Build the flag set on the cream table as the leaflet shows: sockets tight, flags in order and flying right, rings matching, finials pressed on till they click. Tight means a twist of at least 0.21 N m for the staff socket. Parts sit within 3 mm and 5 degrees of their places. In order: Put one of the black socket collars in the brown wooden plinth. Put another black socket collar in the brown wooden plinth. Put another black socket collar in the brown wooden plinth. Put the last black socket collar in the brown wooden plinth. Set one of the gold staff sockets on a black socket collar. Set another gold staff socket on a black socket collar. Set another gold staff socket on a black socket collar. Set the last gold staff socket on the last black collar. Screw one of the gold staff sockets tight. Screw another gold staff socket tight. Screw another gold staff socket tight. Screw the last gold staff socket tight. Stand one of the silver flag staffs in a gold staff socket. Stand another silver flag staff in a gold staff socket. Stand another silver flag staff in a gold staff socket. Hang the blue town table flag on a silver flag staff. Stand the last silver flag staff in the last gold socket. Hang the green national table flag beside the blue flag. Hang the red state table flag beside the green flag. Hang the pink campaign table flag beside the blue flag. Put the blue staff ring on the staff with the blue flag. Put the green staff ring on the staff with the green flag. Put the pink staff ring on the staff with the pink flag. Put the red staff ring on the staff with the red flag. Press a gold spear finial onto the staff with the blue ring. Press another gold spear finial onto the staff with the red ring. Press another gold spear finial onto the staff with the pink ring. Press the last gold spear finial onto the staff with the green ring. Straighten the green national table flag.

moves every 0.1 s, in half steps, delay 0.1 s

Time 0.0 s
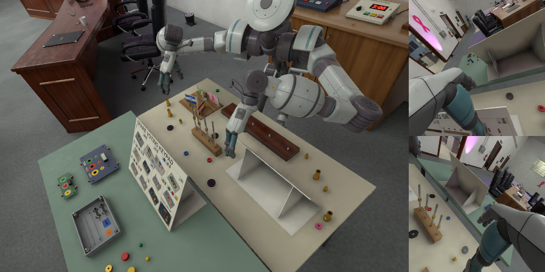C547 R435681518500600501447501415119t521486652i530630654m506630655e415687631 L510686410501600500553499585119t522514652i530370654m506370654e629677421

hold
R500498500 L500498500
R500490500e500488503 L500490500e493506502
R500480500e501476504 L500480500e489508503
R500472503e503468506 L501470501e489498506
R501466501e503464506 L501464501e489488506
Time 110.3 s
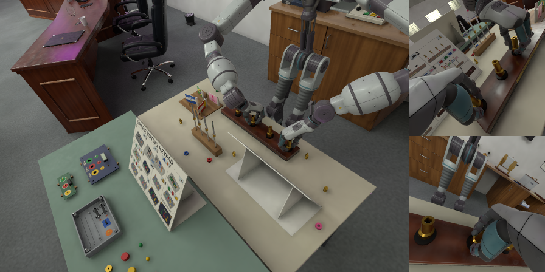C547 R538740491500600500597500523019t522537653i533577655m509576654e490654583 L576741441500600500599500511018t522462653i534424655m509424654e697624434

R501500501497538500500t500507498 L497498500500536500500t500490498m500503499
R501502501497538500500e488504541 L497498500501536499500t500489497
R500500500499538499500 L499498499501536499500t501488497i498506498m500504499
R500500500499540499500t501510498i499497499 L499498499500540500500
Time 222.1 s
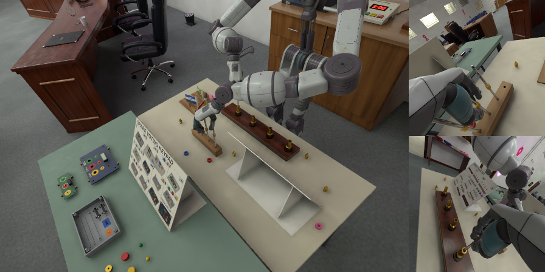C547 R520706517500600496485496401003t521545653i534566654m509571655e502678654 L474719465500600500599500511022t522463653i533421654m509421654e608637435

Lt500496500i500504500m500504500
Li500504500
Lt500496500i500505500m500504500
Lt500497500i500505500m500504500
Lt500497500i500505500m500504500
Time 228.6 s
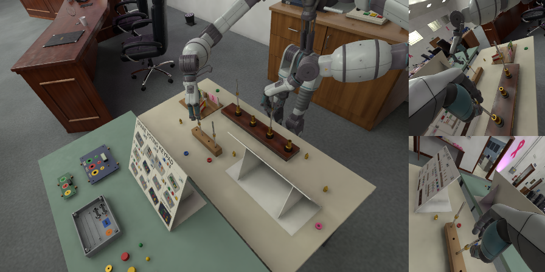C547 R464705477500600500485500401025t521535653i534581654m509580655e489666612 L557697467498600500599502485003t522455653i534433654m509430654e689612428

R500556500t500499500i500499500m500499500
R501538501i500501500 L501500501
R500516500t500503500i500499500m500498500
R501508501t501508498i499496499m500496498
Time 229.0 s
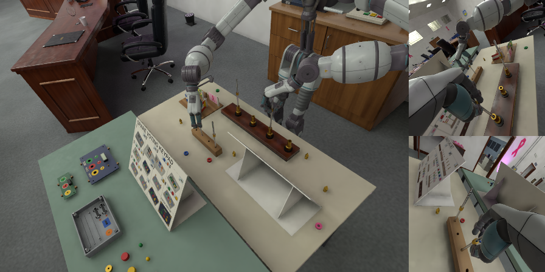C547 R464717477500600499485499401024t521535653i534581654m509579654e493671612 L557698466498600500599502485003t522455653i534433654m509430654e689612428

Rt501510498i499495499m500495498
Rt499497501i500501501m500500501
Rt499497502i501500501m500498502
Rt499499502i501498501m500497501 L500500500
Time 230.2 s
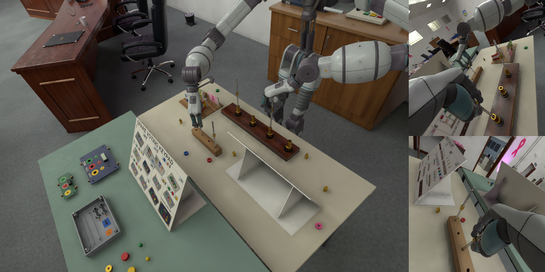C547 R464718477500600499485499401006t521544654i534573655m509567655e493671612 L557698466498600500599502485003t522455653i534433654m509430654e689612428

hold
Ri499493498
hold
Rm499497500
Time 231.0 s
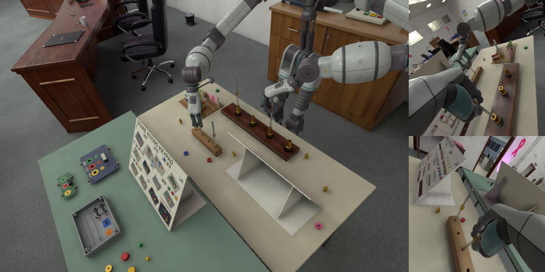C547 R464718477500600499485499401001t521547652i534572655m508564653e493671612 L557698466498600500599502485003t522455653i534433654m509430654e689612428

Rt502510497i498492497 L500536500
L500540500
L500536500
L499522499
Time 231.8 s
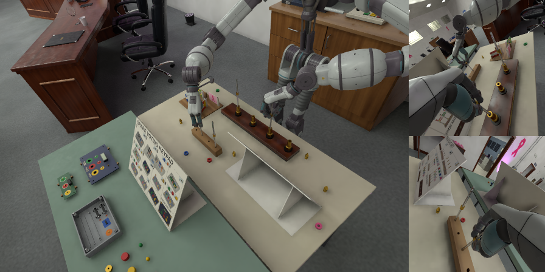C547 R464718477500600499485499401001t521547652i534572654m508564653e493671612 L557707467497600500599503485003t522455653i534433654m509430654e687616428

R499486499 Lt500493498i499502499m499505498
R499470499 Lt500498500i500501500m500502500
R499450499 Lt500501500i500499500m500499500
R503440500t503511497m501500500
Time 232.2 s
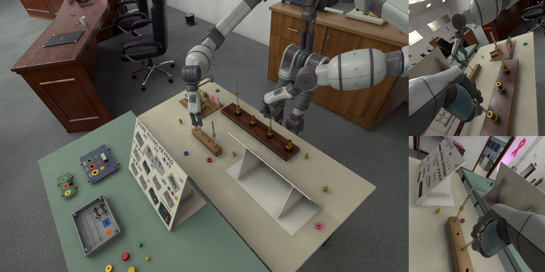C547 R464716477500600499485499401001t521547652i534572654m508564653e492670612 L557707466497600500599503485004t522455653i534433654m509430654e687616428

R516442504 Li500499500m500499500
R535452507 L500498500t500501500i500499500m500499500
R562462513 L500486500t500503500i500496500m500497500
R585464519 L500468500t500507500i501489500m500492500
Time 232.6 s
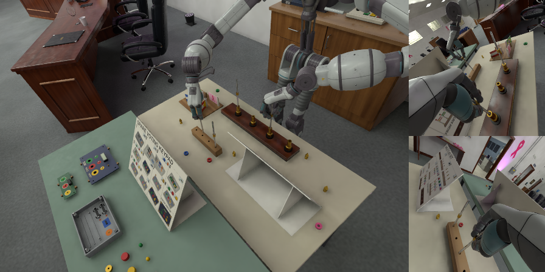C547 R467704478500600499485499401001t521547653i534573655m509564654e490668613 L557708466498600500599502485007t522457653i534431654m509428654e687616428

R599466521e503506523 L500438500t500509500i500488500m500491500e513472501
R604472523 L501416501t500505500e516466501
R604474523 L500400500m500498500e520464503
R606482522t503510497i498490497 L501406501
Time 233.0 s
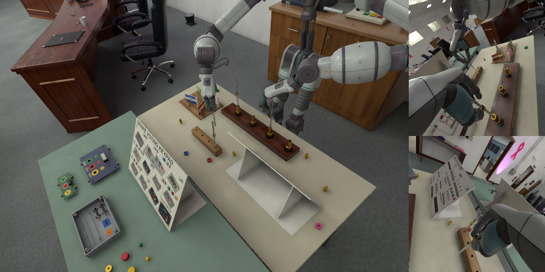C547 R487697482499600499485499401001t521547653i534573655m509565654e491670618 L557696466497600499599503485026t522465653i534420654m509419654e689611428

R605478521 L504424493
R605482521 L510448481
R605484521 L521472453
R605486521 L533492426500500497500
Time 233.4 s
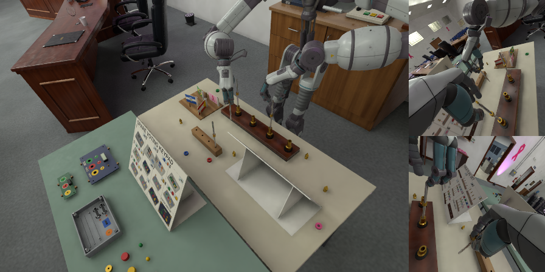C547 R509692487499600499485499401001t521547653i534572655m509564654e494674620 L558680465497600500599502485026t522465653i534419654m509419654e694606430

R601492520 L538516415
R589498517 L537538416500500497500
R562508513 L529564436
R535514507 L516578460
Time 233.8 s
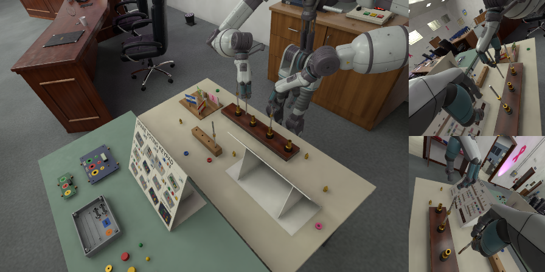C547 R530690491499600499485499401001t521547653i534572655m509564654e499679618 L566682449499600500599501485026t522465653i534419654m509419654e702604433

R511512503 L507568482
R501504501 L501542493
L500520500
hold
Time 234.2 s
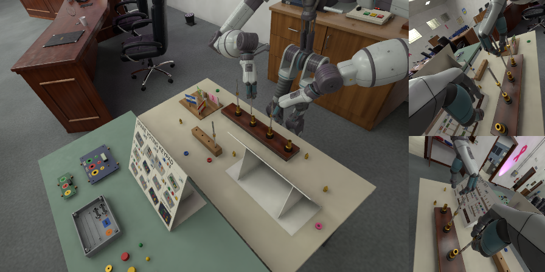C547 R535692492500600499485499401001t521547653i534572655m509564654e501681618 L568695443500600500599500485026t522465653i534419654m509419654e702606433

hold
L500500500
R501502499
R509506503496500501500t504510497
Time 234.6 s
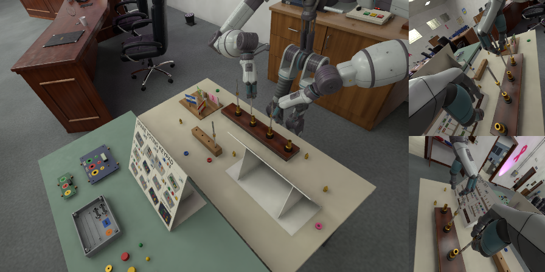C547 R535692492500600499485499401001t521547653i534572655m509564654e501681618 L568696443499600499599501485026t522465653i534419654m509419654e701606433

R516510504493500502500
R516514504493500502500
R511514503493500502500
R504514499t504508498i498491497m500501501
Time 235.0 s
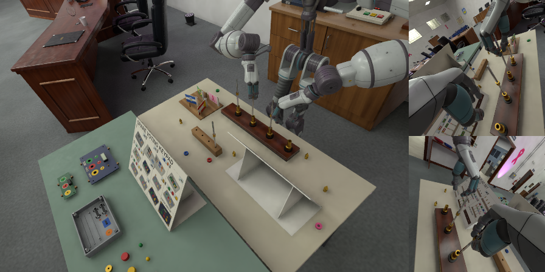C547 R537694492499600496485496401001t522547653i534572655m509564654e502683620 L568696443499600500599500485026t522465653i534419654m509419654e701606433

R500514497t503506498i498492497
R497510497m500502500
R500508500m500502500
R501504501
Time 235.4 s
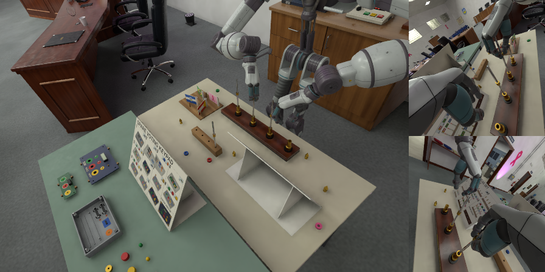C547 R537697492499600494485494401002t522546653i534572655m509565654e504684622 L568696443499600499599500485026t522465653i534419654m509419654e701606433

hold
hold
hold
R500510500
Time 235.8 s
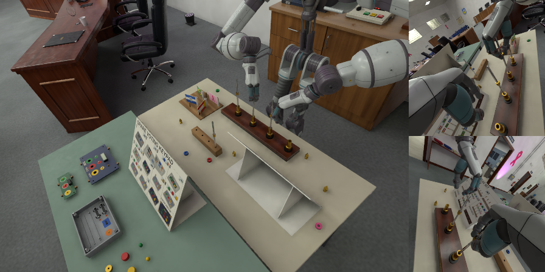C547 R538698492499600494485494401002t522546653i534572655m509566654e504684622 L568696443499600499599500485026t522465653i534419654m509419654e701606433

R500524500
R500536500
R500542500
R500536500
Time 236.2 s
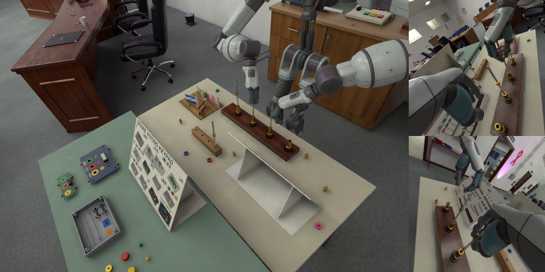C547 R538703492499600494485494401002t522546653i534572655m509566654e505686624 L568696443499600499599500485026t522465653i534419654m509419654e701606433

R499524501
R500512500
hold
Rt503509498m500500501
Rt504510497i498492497m500499500
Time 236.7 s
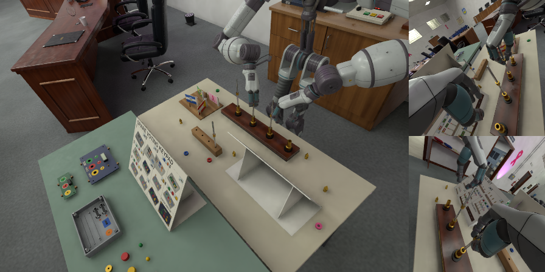C547 R538707492499600494485494401002t522546653i534572654m509566654e507687625 L568696443499600499599500485026t522465653i534419654m509419654e701606433

Rt503508498i498494498 L497500500t500503500i500498500m500497500
Rt501503499i500498499m500500499 L486496500i500497500
Rt500499500i501500500m500501500 L467492502
Ri500501500 L439486505e447510477
Rt500499500m500502500e494498500 L417482508
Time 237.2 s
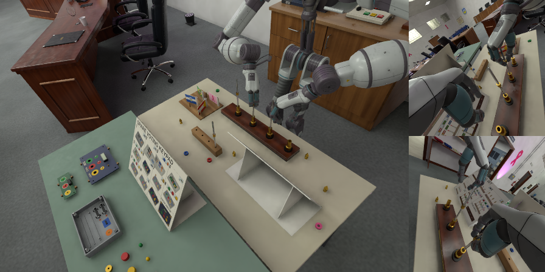C547 R538707492499600494485494401003t522545653i535572654m509566653e507687625 L565695443499600500599501485031t522468653i534416654m509416654e699607432

Rt500499500i499501500 L400478509
R499496499t500497500i500503500m500504500 L391476511500500500500
R500486500t500493500i500508500m500511501 L390480513
R501468501t500491500i500508500m500513501 L390478513
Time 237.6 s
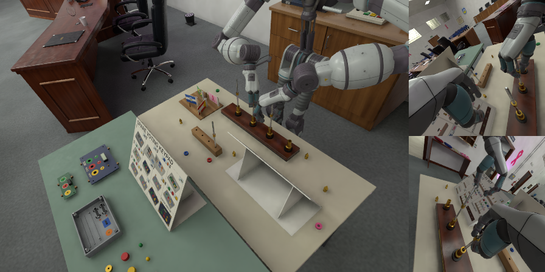C547 R537707492499600494485494401008t521543653i534574654m509568653e506687625 L545691445500600500599500485032t522468653i534416654m509416654e680611425

R500440500t500494500i500505500 L390478513
R500416500i500501500 L390482513e391508489
R500402500 L390484513e391504495
R500406500 L387484513e391506500
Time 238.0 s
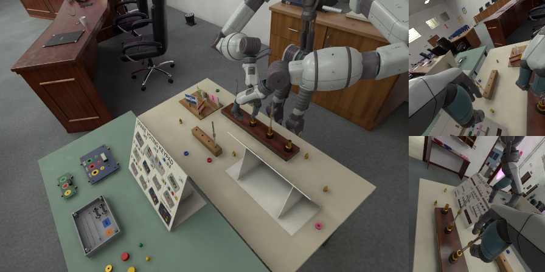C547 R538696492498600494485493401026t521535653i534582654m509581654e503684621 L522687448500600500599500485032t522468653i534416654m509416654e657614422

R496428501 L388488514e391510506
R489458503t500502500i500499500m500498500 L390494513e393510510
R463484506501504499500t500505500i500496500m500496500 L394502511e400512514
R437500511501506499500t500504500i500496500 L405508511e411512517
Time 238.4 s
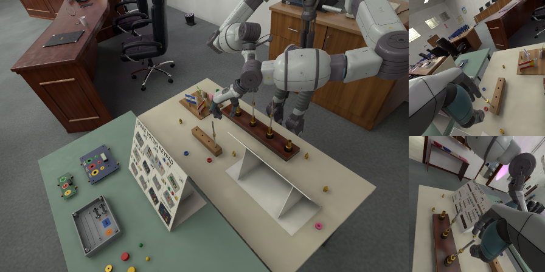C547 R537680493499600494485494401025t521535653i534581654m509581654e499678615 L498685451501600500599499485032t522468653i534416654m509416654e634616423

R413518518501508499500i499499500m500499500 L436518508
R400528520500510500500t500506499i499498500m500497499 L466522503
R397534520500512500500t499500500i499500500m500499500 L490516499
R397536520501512501500t500503499i500497499m500498499
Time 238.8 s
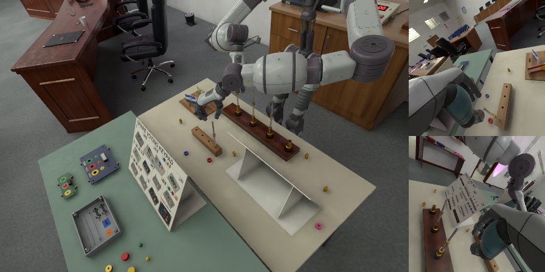C547 R519683496499600495479495402017t522540653i533578654m509577654e495676624 L483688452501600500599499485032t522468653i534416654m509416654e619618426

R399538524503512500500t500498500i501499500m500501500
R397540528501510499500
R400542537500510500500t500498501
R403542545501512501500e497486561
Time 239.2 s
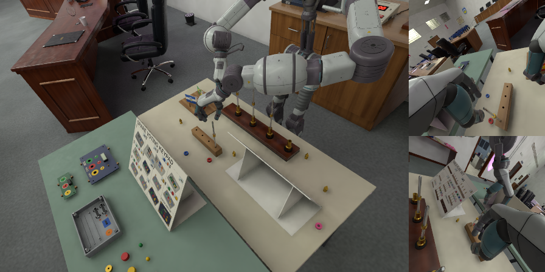C547 R498691501499600497472497404016t521540653i534576654m509577654e494673636 L483688452500600499599500485032t522468653i534416654m509416654e620619426

R412542554501512501500e498484562
R416542558500512500500
R423542568500512500500
R429542576501512499500
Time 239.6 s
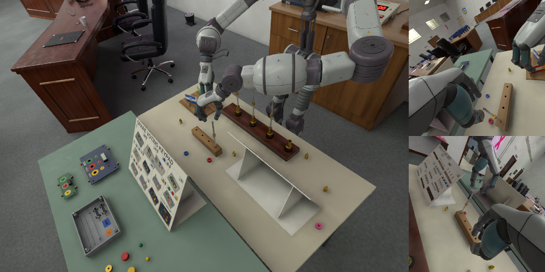C547 R478700511499600498464497407017t521539653i534576654m509577654e494671649 L483688452500600499599500485032t522468653i534416654m509416654e620619426

R433542583503512500500
R440542587503512500500
R448540591500512500500
R452540593500510500500 L500500500
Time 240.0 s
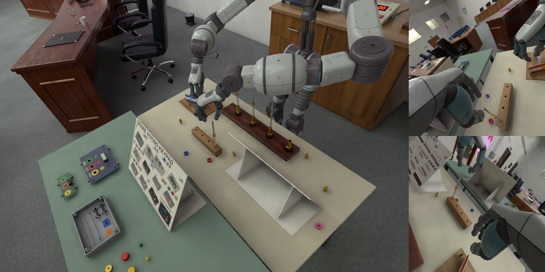C547 R464709529499600499456499410017t521539653i534576654m509577654e496667664 L483688452500600499599500485032t522468653i534416654m509416654e620619426

R453544594503510500500
R453546591503510500500
R457548584501510499500
R463548573501510499500e515476548
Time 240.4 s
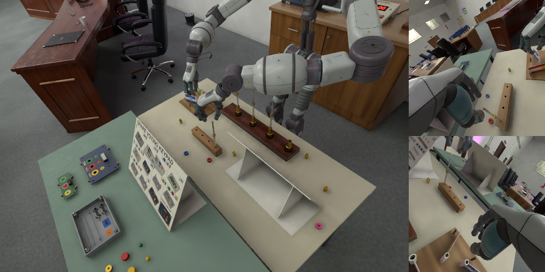C547 R454718548500600500449500414017t521540653i534576654m509577654e501662680 L483688452500600499599500485032t522468653i534416654m509416654e620619426

R475542548
R488530524
R497518509
hold
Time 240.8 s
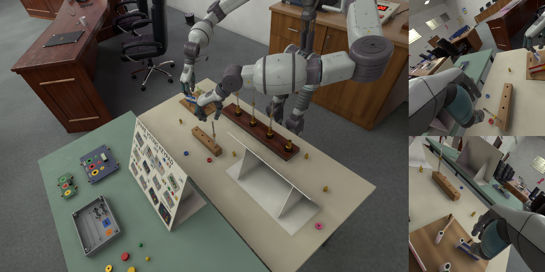C547 R448726559500600500445501416017t521539653i534576654m509577654e503659687 L483688452500600499599500485032t522468653i534416654m509416654e620619426

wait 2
R500500500
hold
R500506500500502500500 L501506501
R501514501499506501500 L504516504501500499500
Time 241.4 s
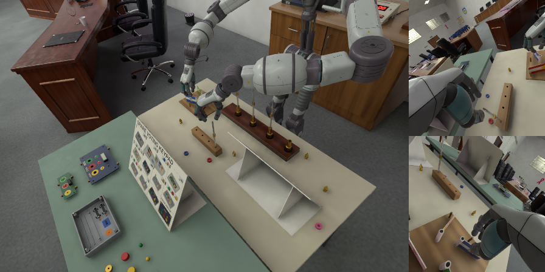C547 R448727560500600501445501416017t521539653i534576654m509577654e503659687 L483688452500600499599500485032t522468653i534416654m509416654e620619426

R501526501499506501500 L504534504
R500536503499504501500 L501552504
R500542503 L501568504t500497500i500502500m500503500
R499538501500502500500 L500578500t500495500i500504500m500504500e494532509
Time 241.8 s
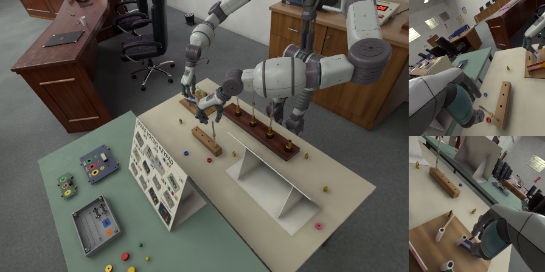C547 R448732560500600500442500418017t521539653i534576654m509577654e505662687 L484695453500600500599500485032t522468653i534416654m509416654e619622427

R499524499t500504500i500497500m500498500 L499582499501498501500m500504500e493530510
Rt500506500i500495500m500496500 L500582500t500501500i500499500m500499500
L503570500t500498500i499501500m500501500
Rt500505500i500495500m500496500 L500548500t499500500i500501500
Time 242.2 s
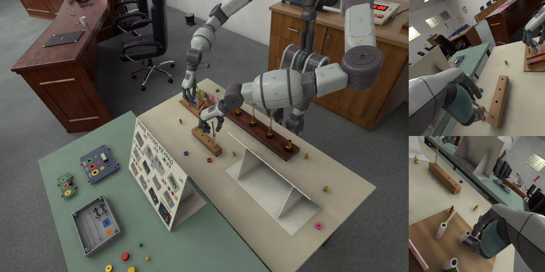C547 R448738560500600500442500419011t521543653i534574655m509575654e506664686 L484712453500600501599500486024t522464653i534419654m509419654e618629429

R500500500t500505500i500495500m500496500 L500526500i500499500m500500501
Rt500505500i500495500m500496500 Lt500495499i500502500m500502500
Rt500504500i500495500m500496501 L500504500t500499500m500501500
Rt500500499i499500500m500496501 Lt500498500i500501500m500502499
